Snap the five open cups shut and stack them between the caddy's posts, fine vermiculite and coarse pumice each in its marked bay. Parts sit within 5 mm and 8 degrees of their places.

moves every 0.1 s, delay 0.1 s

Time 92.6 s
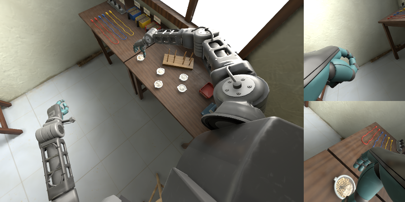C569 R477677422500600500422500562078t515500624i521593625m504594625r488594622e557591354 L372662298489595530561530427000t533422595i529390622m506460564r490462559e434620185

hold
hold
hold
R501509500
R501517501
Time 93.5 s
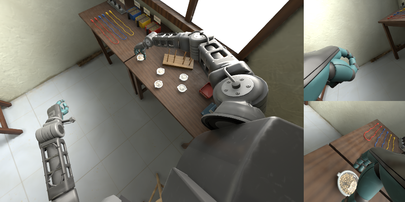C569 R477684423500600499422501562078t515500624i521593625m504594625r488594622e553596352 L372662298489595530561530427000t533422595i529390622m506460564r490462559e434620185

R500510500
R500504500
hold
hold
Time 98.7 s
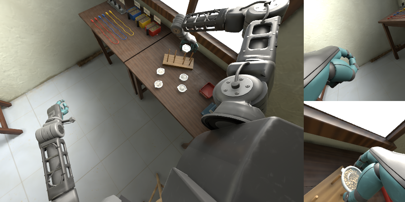C569 R563654408499600500600501506050t517512624i521578626m504577625r487604620e592565347 L372662298489595530561530427000t533422595i529390622m506460564r490462559e434620185

R521510497499517500500
R511506499499509500500
R504502500500503500500
R500500500
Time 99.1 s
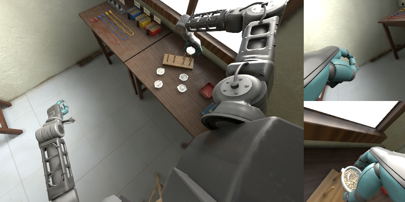C569 R571658407500600500599500485050t517512624i521578626m504577625r487604620e592566348 L372662298489595530561530427000t533422595i529390622m506460564r490462559e434620185

hold
R500501500
R500505499500499500500
R501510498
R501515498500499500500
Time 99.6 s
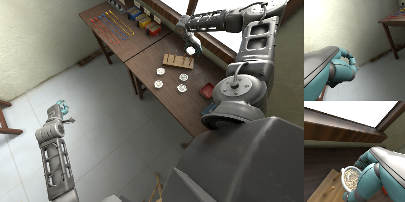C569 R571658407500600500599500486050t517512624i521578626m504577625r487604620e592566348 L372662298489595530561530427000t533422595i529390622m506460564r490462559e434620185

R501519499
R500521500
R500522500
R500522500
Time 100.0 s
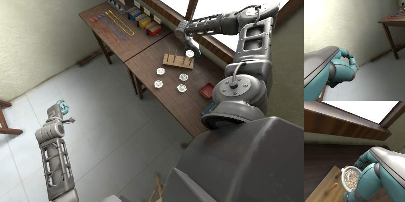C569 R571666407500600500599500487050t517512624i521578626m504577625r487604620e590568349 L372662298489595530561530427000t533422595i529390622m506460564r490462559e434620185

R500522500
R500522500
R500522500
R499521499
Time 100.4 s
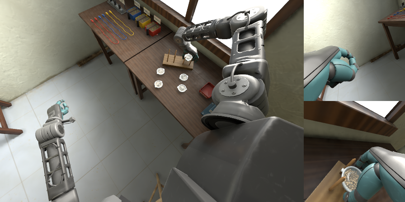C569 R572675407500600500599500487050t517512624i521578626m504577625r487604620e586573350 L372662298489595530561530427000t533422595i529390622m506460564r490462559e434620185

R500519499
R500512500
hold
Rm500499500
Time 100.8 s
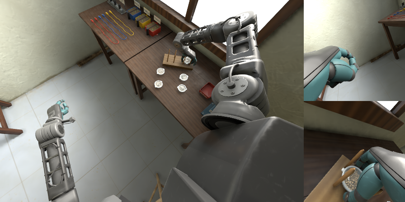C569 R572682407500600500599500487049t517512624i521577625m504577625r487604620e583577351 L372662298489595530561530427000t533422595i529390622m506460564r490462559e434620185

hold
Rt500500499m500499500
hold
hold
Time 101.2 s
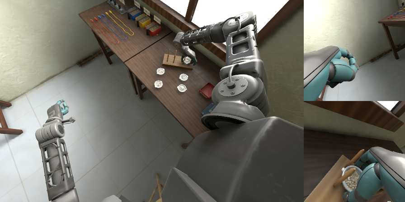C569 R571682407500600500599500487049t517513624i521577625m504576625r487604620e583577351 L372662298489595530561530427000t533422595i529390622m506460564r490462559e434620185

hold
Rt499494500i500504500m500504500
Rt499493500i499504500m500504501
Ri499504500m500504501
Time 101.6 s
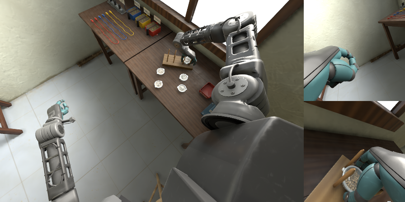C569 R571682407500600500599500487050t517511623i521577625m504576625r487604620e583577351 L372662298489595530561530427000t533422595i529390622m506460564r490462559e434620185

Rt499495500i499504500m500504501
Rt499495500i500504500m500504501
Ri501504500m500504501
Ri501504500m500504501
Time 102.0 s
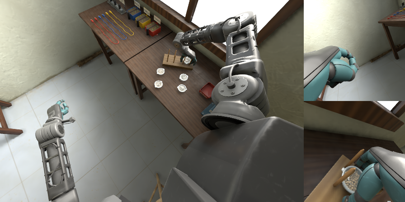C569 R571682407500600500599500487062t516504623i520582625m504579626r487604620e583577351 L372662298489595530561530427000t533422595i529390622m506460564r490462559e434620185

Ri501504500m500504501
Ri500504500m500504501
Ri500503500m500504501
Ri500503500m500504500
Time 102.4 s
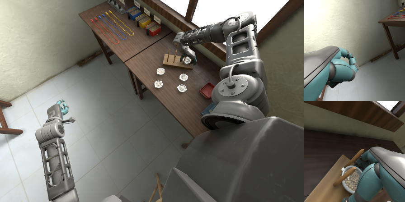C569 R571682407500600500599500487068t515501623i521587625m504581626r487604620e583577351 L372662298489595530561530427000t533422595i529390622m506460564r490462559e434620185

hold
Ri500502500m500504500
Rm500504500
Rm500504500
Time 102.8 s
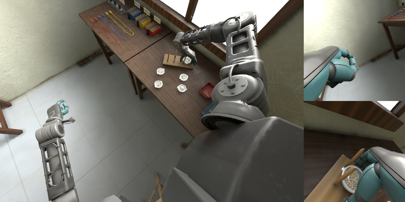C569 R571682407500600500599500487070t515501623i521590625m504583626r487604620e583577351 L372662298489595530561530427000t533422595i529390622m506460564r490462559e434620185

Rm500504500
Rm499504500
R500499499m499513499r500504500
R500491499m499514499
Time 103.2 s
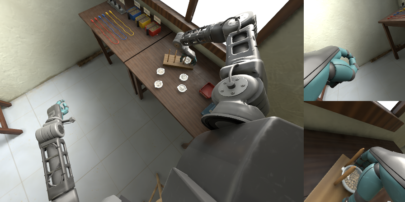C569 R571682407500600500599500487072t515501623i521591626m504586625r487604620e583577351 L372662298489595530561530427000t533422595i529390622m506460564r490462559e434620185

R501481500m500512499r500504500
R501474501t500500501i500501500m500499500r500504500
R501471501m501494501r500504500
R500470500m501493501r500503500
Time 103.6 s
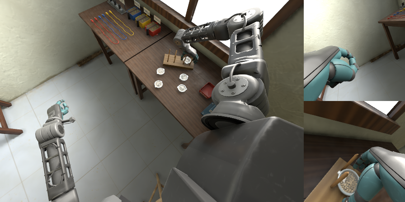C569 R572676407500600501599500487079t515501624i521591626m503600625r487609620e586573350 L372662298489595530561530427000t533422595i529390622m506460564r490462559e434620185

R500470499m500496500
R499470498500498500500m500498500
R499471493500494500500
R496479480500485500500e519481489
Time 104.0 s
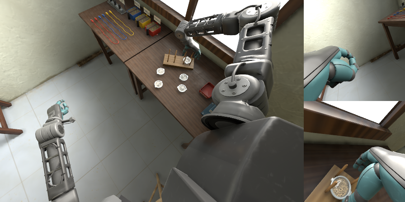C569 R571663406500600501599500488076t515501624i521592626m504593625r487612620e591566348 L372662298489595530561530427000t533422595i529390622m506460564r490462559e434620185

R493489466500476499500e522478485
R490499457500471500500e521478484
R491505455499469500500
R490508456499468500500
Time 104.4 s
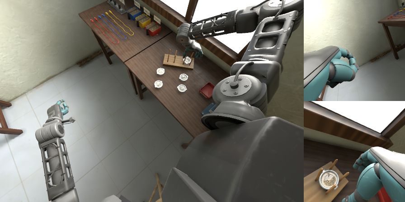C569 R569658394500600501598500518076t515501624i521592626m504592625r487612620e600557342 L372662297489595530561530427000t533422595i529390622m506460564r490462559e434620185

R490510455500468500500
R489512454500468501500
R489514455500468501500
R490516456500469500500
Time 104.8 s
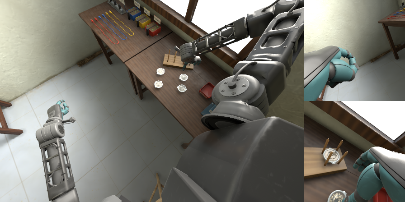C569 R564662376500600500580500560076t515501624i521592626m504592625r487612620e604550338 L372663298489595530561530427000t533422595i529390622m506460564r490462559e434620185

R490518456500469500500
R489520456500469501500
R490522458500471501500
R492521467500476500500
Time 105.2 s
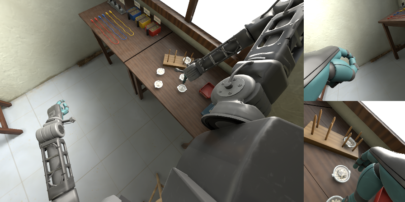C569 R560669357500600500545500589076t515501624i521592626m504592625r487612620e602549339 L372663298489595530561530427000t533422595i529390622m506460564r490462559e434620185

R494517477500483500500
R497510489500491501500
hold
R500500501500500500500
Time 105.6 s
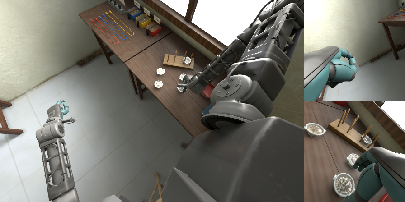C569 R557676346500600500520500598076t515501624i521592626m504592625r487612620e599555342 L372663298489595530561530427000t533422595i529390622m506460564r490462559e434620185

hold
hold
R500508502
R501516504
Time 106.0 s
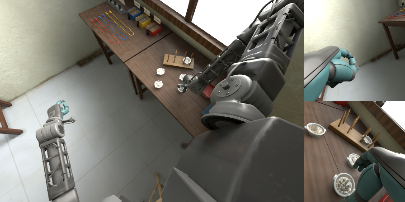C569 R557677347500600500520500598076t515501624i521592626m504592625r487612620e599555342 L372663298489595530561530427000t533422595i529390622m506460564r490462559e434620185

R501520504
R500520502
R500519500
R500517500
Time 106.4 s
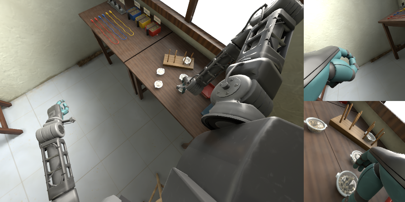C569 R557684348500600500520500598076t515501624i521592626m504592625r487612620e597561345 L372663298489595530561530427000t533422595i529390622m506460564r490462559e434620185

R500510500
R500504500
hold
hold
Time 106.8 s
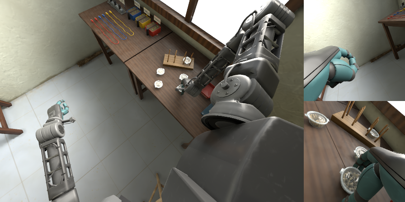C569 R557689348500600500520500598076t515501624i521592626m504592625r487612620e595565346 L372663298489595530561530427000t533422595i529390622m506460564r490462559e434620185

Rt501506500i500495500m500496500
Rt501509501
Rm500496500
Rt501506500i500496500m500496500
Ri500496500m500496500
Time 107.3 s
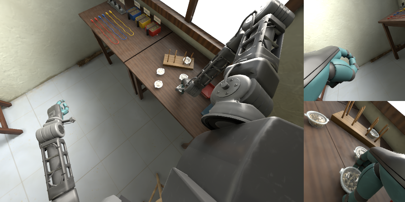C569 R558689348500600500520500598064t516509625i521587626m504589625r487612620e595565346 L372663298489595530561530427000t533422595i529390622m506460564r490462559e434620185

Ri500496500m500496500
Rt500502500i500496500m500496500
Rt500503500i500496500m500496500
Ri500496500
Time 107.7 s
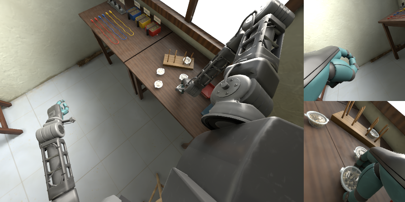C569 R558689348500600500520500598055t517512625i521582626m504583625r487612620e595565346 L372663298489595530561530427000t533422595i529390622m506460564r490462559e434620185

Rt500501500i500496500m500497500
Ri500496500m500497500
Rm500497500
R500498500m500497500
R500491500t500502500i500498500m500497500
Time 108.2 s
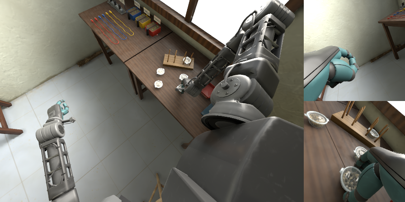C569 R558689348500600500520500598052t516512625i521579626m504579626r487612620e595565346 L372663298489595530561530427000t533422595i529390622m506460564r490462559e434620185

R500484500m500497500
R500480501
R500480500
R500487500
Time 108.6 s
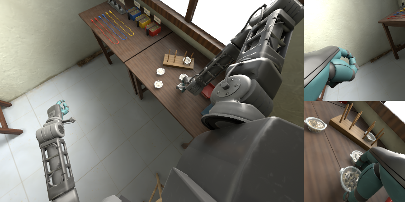C569 R557682348500600500520500598050t516512625i521579626m504575625r487612620e597560344 L372663298489595530561530427000t533422595i529390622m506460564r490462559e434620185

hold
hold
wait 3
R501500500
hold
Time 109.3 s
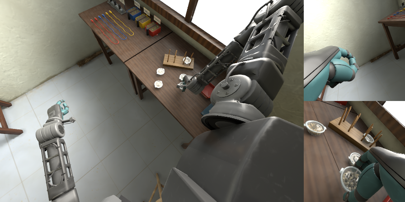C569 R557680348500600500520500598050t516512625i521579626m504575625r487612620e598557343 L372663298489595530561530427000t533422595i529390622m506460564r490462559e434620185

hold
hold
R498493508500494499500
R496486518500487499500e510481489
R493480530500480500500
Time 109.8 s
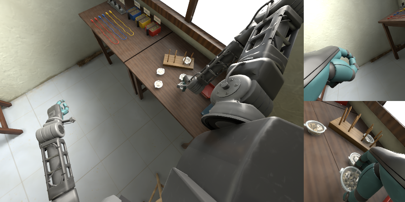C569 R557679349500600500517500599050t516512625i521579626m504575625r487612620e599556343 L372663297489595530561530427000t533422595i529390622m506460564r490462559e434620185

R492478536500475501500
R491478539500472500500
R490480540500472500500
R489482541500472500500
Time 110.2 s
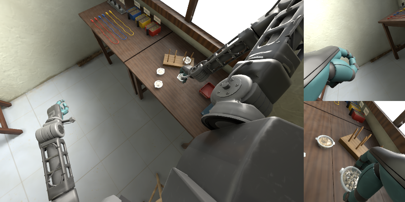C569 R554670363501600499483501599050t516512625i521579626m504575625r487612620e603543336 L372662298489595530561530427000t533422595i529390622m506460564r490462559e434620185

R489483541501472501500
R490485540501472501500
R490486539500472501500
R490487540500472500500
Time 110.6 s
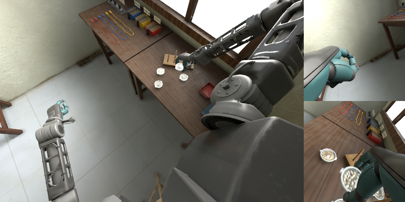C569 R550663380500600500445500584050t516512625i521579626m504575625r487612620e603539334 L372662298489595530561530427000t533422595i529390622m506460564r490462559e434620185

R490488540500472500500
R489490540500472500500
R490492540500472500500
R490495540500473500500
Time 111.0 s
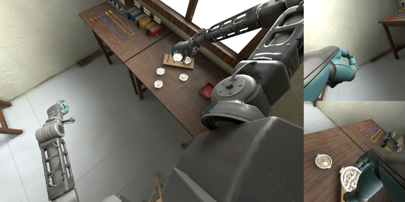C569 R546658397501600500417501555050t516512625i521579626m504575625r487612620e604546336 L372662298489595530561530427000t533422595i529390622m506460564r490462559e434620185

R490497539500474500500
R491500532500478500500
R494502523501484500500
R498502512501491500500
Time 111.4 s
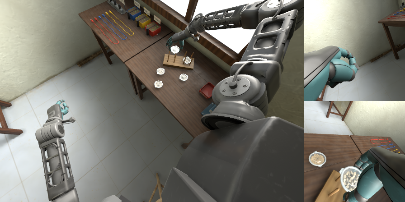C569 R542656413501600500402501521050t516512625i521579626m504575625r487612620e598560344 L372662298489595530561530427000t533422595i529390622m506460564r490462559e434620185

hold
hold
hold
hold
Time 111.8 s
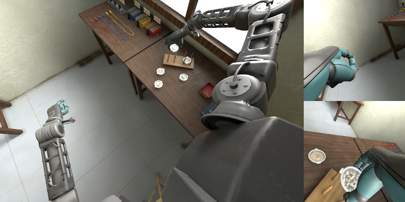C569 R542657416500600500401500513050t516512625i521579626m504575625r487612620e595563346 L372662298489595530561530427000t533422595i529390622m506460564r490462559e434620185

hold
hold
hold
hold
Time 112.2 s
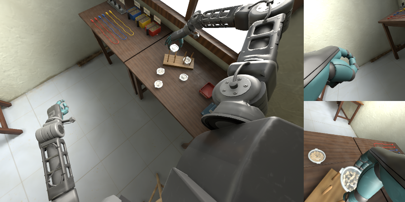C569 R542657416501600500401500513050t516512625i521579626m504575625r487612620e595563346 L372662298489595530561530427000t533422595i529390622m506460564r490462559e434620185

R500500500499500500500
hold
hold
hold
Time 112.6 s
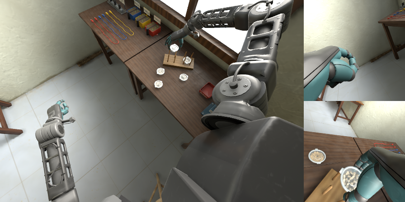C569 R542657416501600500401501513050t516512625i521579626m504575625r487612620e595563346 L372662298489595530561530427000t533422595i529390622m506460564r490462559e434620185

hold
hold
hold
hold
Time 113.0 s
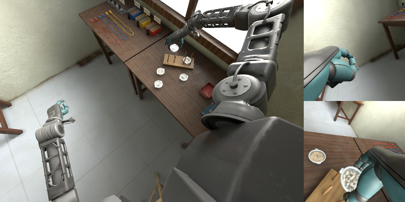C569 R542657416501600500401501513050t516512625i521579626m504575625r487612620e595563346 L372662298489595530561530427000t533422595i529390622m506460564r490462559e434620185

hold
hold
hold
hold
